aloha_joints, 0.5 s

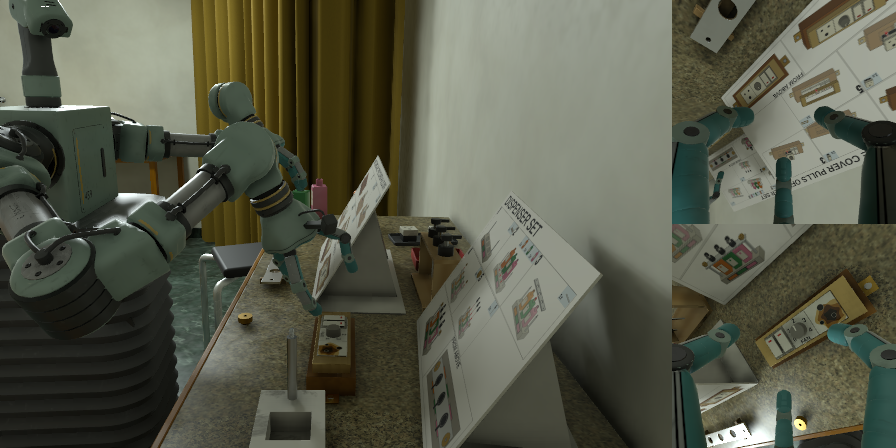R joints 59 54 -39 111 -150 115 -10, 549 -310 133, 45 14 -88, -86 -21 -47, 96, tips 0 -56 146, 48 28 146, -48 28 146. L joints 81 26 -58 125 112 -134 25, 506 58 217, 57 -20 -80, 34 94 1, 67, tips 0 42 147, 36 -21 146, -36 -21 146. Torso joints 287. Base. Camera 505 -1058 430, 9 96 -25, 100 -9 1
[1.421, 0.449, -1.021, 2.183, 1.949, -2.346, 0.429, 0.47, 0.000, 0.042, 0.147, 0.036, -0.021, 0.146, -0.036, -0.021, 0.146, 1.034, 0.944, -0.685, 1.939, -2.623, 2.008, -0.169, 0.67, 0.000, -0.056, 0.146, 0.048, 0.028, 0.146, -0.048, 0.028, 0.146, 0.287, 0.000, 0.000, 0.000]

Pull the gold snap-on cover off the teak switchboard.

[1.456, 0.425, -0.981, 2.188, 2.066, -2.429, 0.088, 0.48, 0.000, 0.042, 0.146, 0.036, -0.021, 0.146, -0.036, -0.021, 0.146, 1.310, 0.859, -1.050, 1.682, -2.571, 2.165, -0.047, 0.68, 0.000, -0.056, 0.147, 0.049, 0.028, 0.146, -0.049, 0.028, 0.146, 0.287, 0.000, 0.000, 0.000]
